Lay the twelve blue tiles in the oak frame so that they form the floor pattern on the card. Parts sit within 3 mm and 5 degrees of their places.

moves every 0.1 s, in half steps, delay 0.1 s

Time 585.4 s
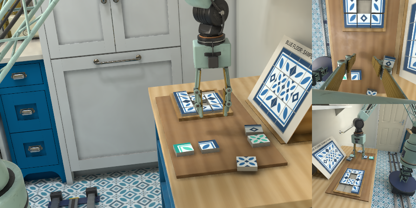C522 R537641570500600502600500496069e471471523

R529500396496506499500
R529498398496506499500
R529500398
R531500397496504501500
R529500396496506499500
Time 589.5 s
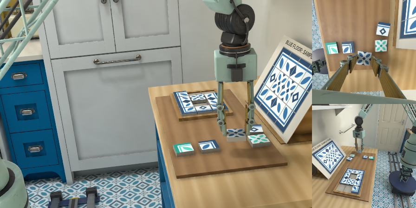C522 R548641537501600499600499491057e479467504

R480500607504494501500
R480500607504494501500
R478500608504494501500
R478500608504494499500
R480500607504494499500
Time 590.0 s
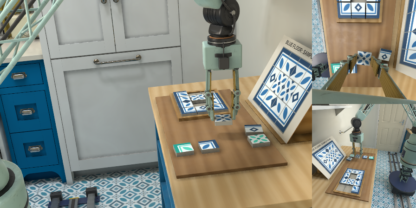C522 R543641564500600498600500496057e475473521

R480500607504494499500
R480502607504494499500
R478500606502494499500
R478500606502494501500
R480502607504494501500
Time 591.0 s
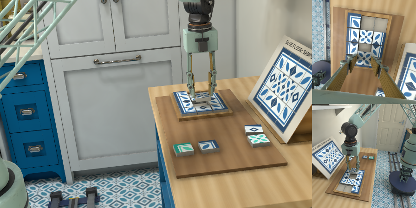C522 R532642624499600498600501508057e467491553

R497518516504498499500
R499514504
R500508500
hold
hold
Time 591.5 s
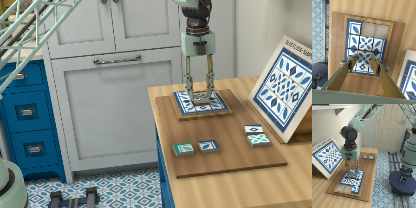C522 R531646630500600500600500510057e467495556

hold
R501506498
R501514498
R500520500
R500520500
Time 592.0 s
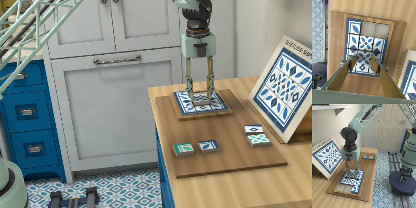C522 R531649629500600500600500510057e467495556

R500514500
R500508500
R500504500
hold
hold
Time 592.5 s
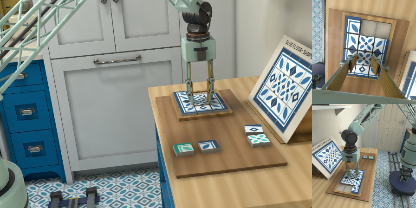C522 R531652629500600500600500510057e468498557

R500500500500500500512
hold
hold
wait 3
R500498500
R500490500
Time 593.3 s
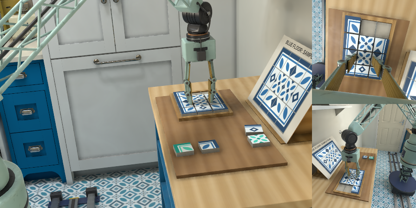C522 R531652629500600500600500510069e468498558

R500480500
R500470494
R499464483
R498464458
R500468431
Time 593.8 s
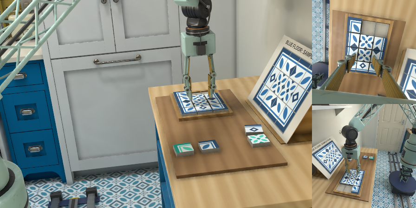C522 R531645627500600500600500510069e467493555

R500480410
R498492403
R496500401498498501500
R497500399
R497498399
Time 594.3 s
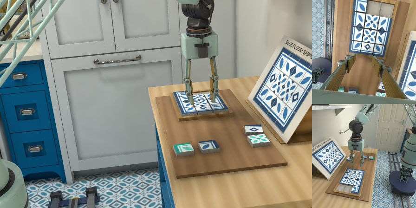C522 R530641601501600501599499511069e466479541

R499498399
R499500399
R498500401
R496500401
R498500401496498501500
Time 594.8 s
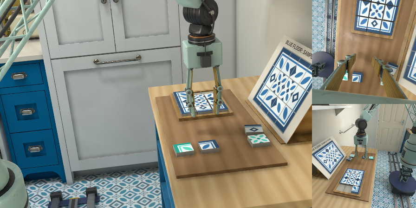C522 R529641574501600502599499511069e467469526

R498502401
R498502403
R498510416
R499520433
R501526456
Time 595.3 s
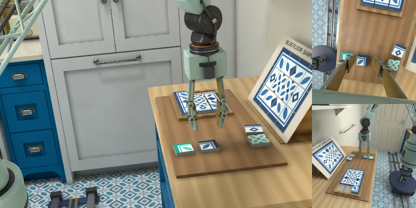C522 R528643548501600502599499512069e469462512

R501528475498498501500
R500524492
R499518498
R499508502
hold
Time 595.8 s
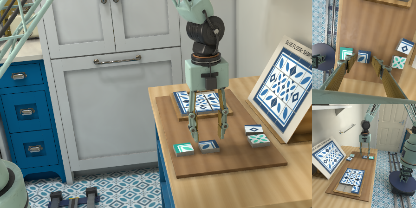C522 R528649543500600501599500512069e473465510

R500500500
hold
R500502500
R500508500
R500518500
R500524500
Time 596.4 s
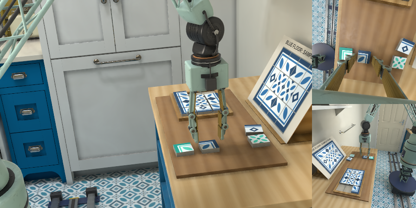C522 R528650544500600500599500512069e473466511

R500524500
R500518500
R500514500
hold
hold
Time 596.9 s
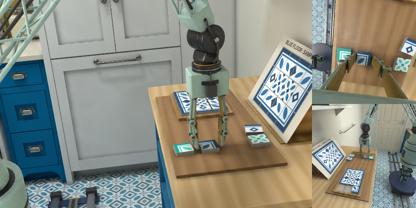C522 R528655544500600500599500512069e476469513

hold
R500500500500500500484
hold
hold
hold
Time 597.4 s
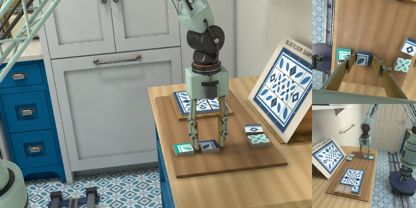C522 R528655544500600500599500512065e477469513

hold
hold
R500494500
R500482500500500500496
R501466504
R501452511
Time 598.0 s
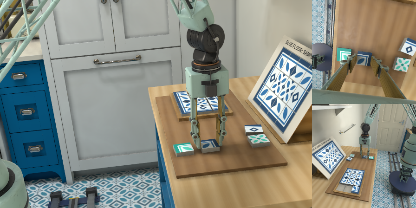C522 R528654544500600500599500512057e476468512

R503448532
R508452563
R511468589498502501500
R514486605
R515496611
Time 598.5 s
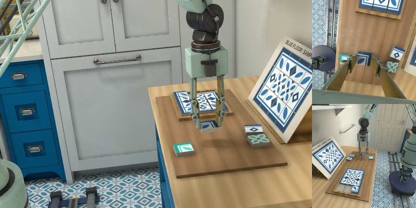C522 R530641556500600499599501512057e469465516

R515500611
R513502610505500497500
R515502611
R515500609
R513500608
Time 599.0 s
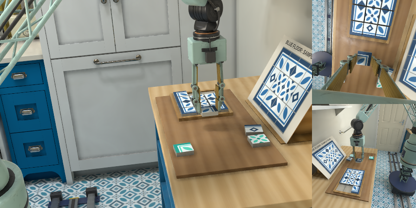C522 R534641587499600498599501511057e469475532

R515502611
R515502611504502499500
R515502611
R515502611
R513502610
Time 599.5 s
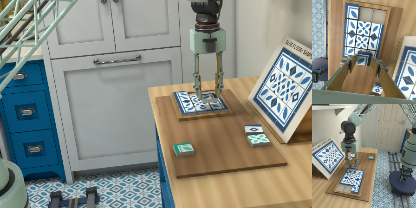C522 R538641617499600498599502510057e470490549

R513502608
R515504611
R515504611505502497500
R514508600
R512514585
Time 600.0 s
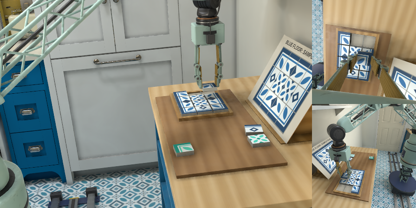C522 R542641647498600498600502509057e472512565

R510522564
R505524539
R503522518
R503516505
R502508501
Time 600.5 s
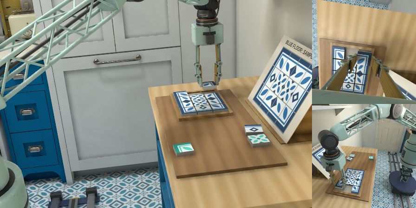C522 R543646662499600499600501509057e473530574

R502502499
hold
hold
hold
R500508500
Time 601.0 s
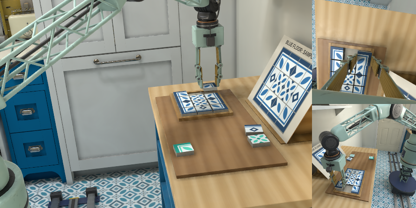C522 R544647662500600500600500509057e473529573

R500518500
R500524500
R500522500
R500518500
R500514500
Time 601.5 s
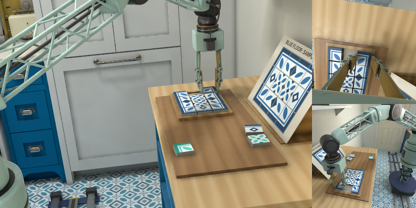C522 R544652662500600500600500509057e474532574

hold
R500502500
hold
hold
R500500500500500500512
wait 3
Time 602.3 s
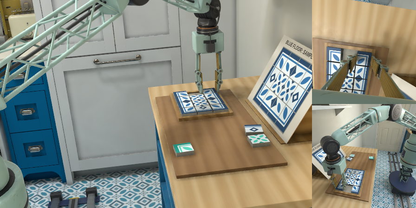C522 R544653662500600500600500509057e474532574

hold
hold
R500498500
R500490500
R501478498
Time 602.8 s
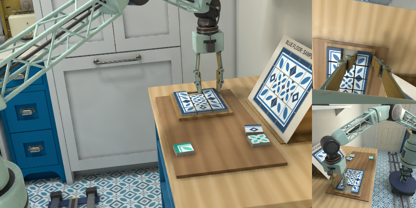C522 R544653662500600500600500509069e474532574

R502464492
R505456483
R512456460500502500500
R518464432500506500500
R524476413500506500500
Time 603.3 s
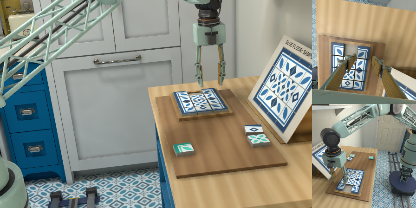C522 R546643655500600500600500508069e473523570

R528488406499506502500
R529498404498506501500
R528500402498506501500
R528498402498506501500
R529498402498506501500
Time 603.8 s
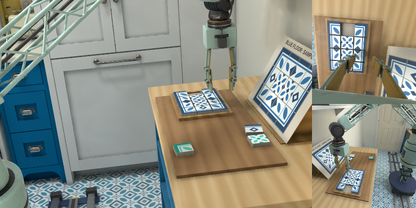C522 R553641629501600502600499502069e477505555

R529500402498506501500
R528498402496506501500
R528500402496506501500
R527500404498506501500
R528498402498506501500
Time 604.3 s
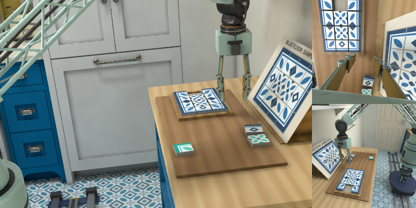C522 R560641605500600501600500497069e482494540

R529498402
R529500404496504501500
R528504408498506499500
R522510419498506499500
R518518432496506501500
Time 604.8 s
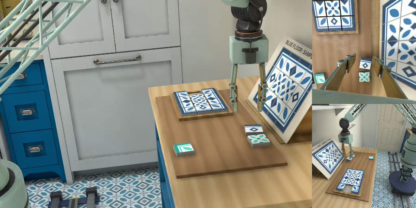C522 R568642576500600502600500491069e487488525

R515528458
R507530477498502499500
R500522492
R501516498498500499500
hold
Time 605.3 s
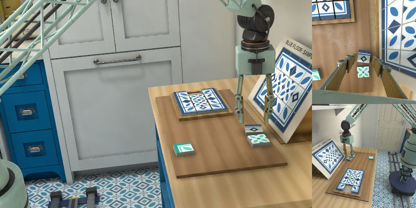C522 R571648567500600501599500489069e491489520

hold
hold
hold
R500510500
R500518500
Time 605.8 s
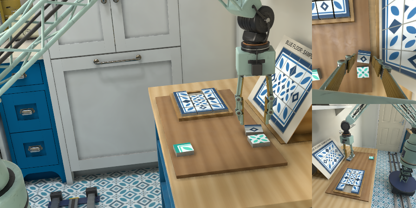C522 R571649567500600500599500489069e492490521

R500524500
R498522499
R500516500
R500512500
hold
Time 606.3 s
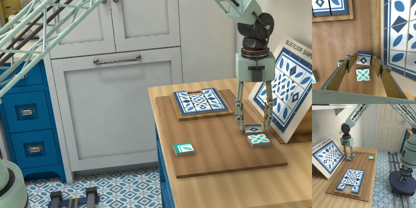C522 R571654567500600500599500489069e493493522

hold
hold
R500500500500500500484
hold
hold
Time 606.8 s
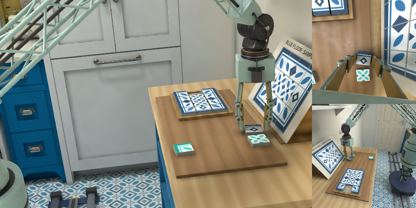C522 R571655567500600500599500489068e494493522

hold
hold
hold
R500494500500500500495
R500482500
R499466504
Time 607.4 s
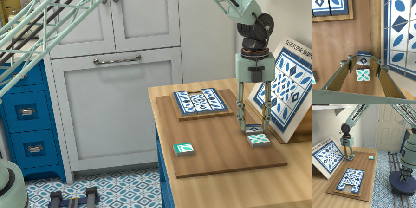C522 R571654567500600500599500489057e493493522

R495454509
R488452528500498500500
R475454555500496500500
R464468579498496501500
R458486590498494501500
